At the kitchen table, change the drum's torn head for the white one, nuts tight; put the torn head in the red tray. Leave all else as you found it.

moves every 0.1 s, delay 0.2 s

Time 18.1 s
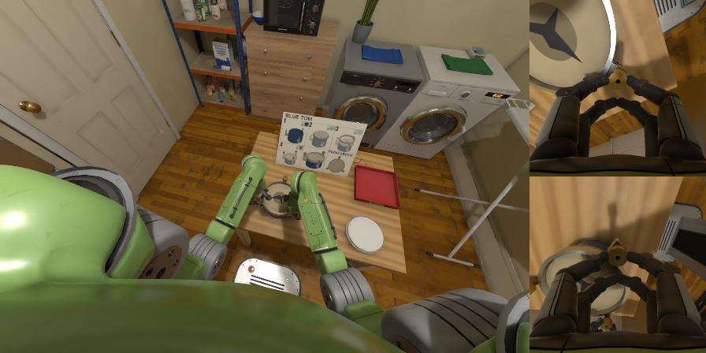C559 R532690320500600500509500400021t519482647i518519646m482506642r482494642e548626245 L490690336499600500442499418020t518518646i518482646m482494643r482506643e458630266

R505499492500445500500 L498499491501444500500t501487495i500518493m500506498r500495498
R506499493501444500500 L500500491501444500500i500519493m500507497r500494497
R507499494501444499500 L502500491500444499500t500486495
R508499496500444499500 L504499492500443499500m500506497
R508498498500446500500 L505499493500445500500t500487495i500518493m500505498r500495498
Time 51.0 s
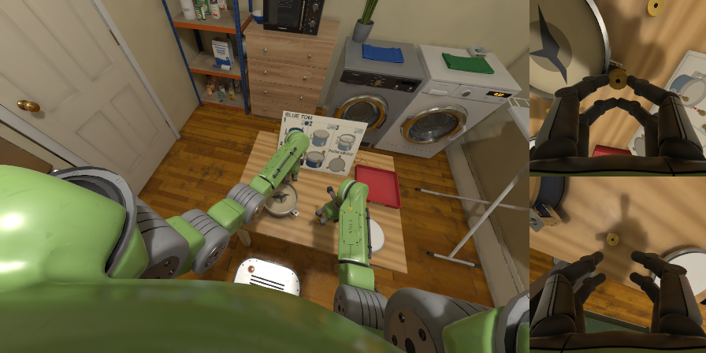C559 R569688311500600500597500522037t519473646i518527647m482526647r482473647e551618236 L530689365500600500476500597021t518518646i518481646m482493642r482505642e485621302

L493499505500444500500
L492499503500444500500
L491499502500444500500
L491499500500445500500
L491499498500445499500
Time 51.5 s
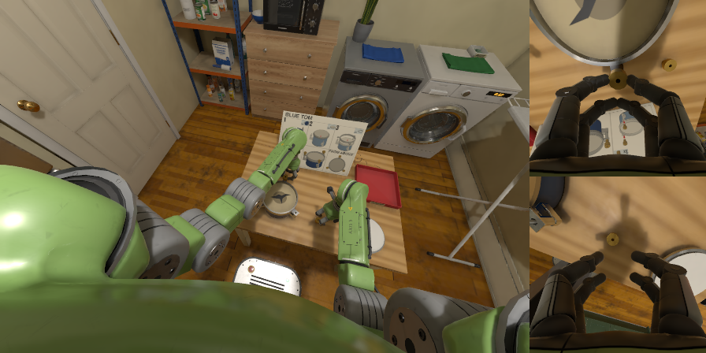C559 R569688311500600500597500522037t519473646i518527647m482526647r482473647e551618236 L527688368500600500405500530021t519518646i518481646m482494642r482506642e485618304

L491499496500444499500
L492499495500444500500
L493499494499444500500
L494499492499445500500
L496499491500445500500
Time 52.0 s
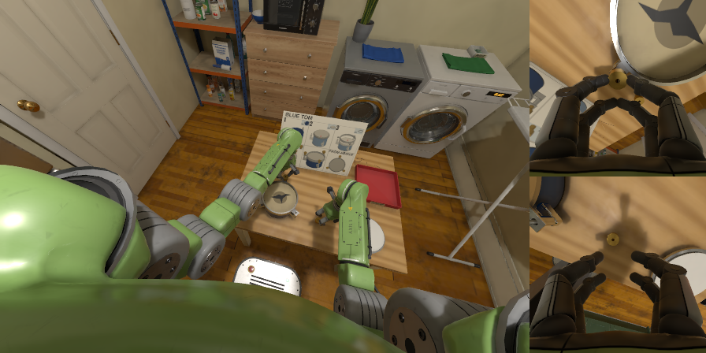C559 R569688311500600500597500522037t519473646i518527647m482526647r482473647e551618236 L523688367500600500424500435021t519518646i518481646m482494642r482506642e482617302

L497499491500444500500
L499499490500444499500
L501499490500445499500
L503499491500445500500
L504499492500445500500
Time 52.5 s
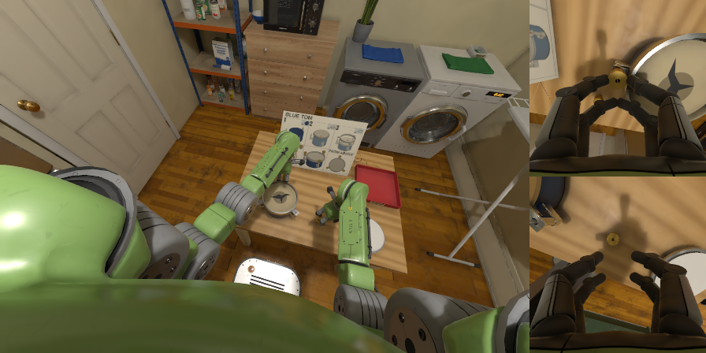C559 R569688311500600500597500522037t519473646i518527647m482526647r482473647e551618236 L521688363500600501516501401021t519518646i518481646m482494642r482506642e480616298

L506499493500444500500
L507499494500444499500
L508499496500444499500
L508499497500446499500
L507499498500453500500
